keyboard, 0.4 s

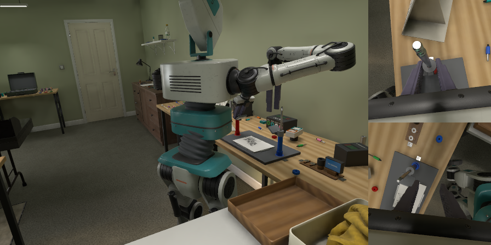R 417 298 1118, 0 100 0, -79 0 -61, 52. L 327 445 1510, -19 87 45, 92 0 39, 31. Base. Camera 576, -2 29 96, 100 7 0

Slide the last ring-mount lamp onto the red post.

L> d1 f1 z21
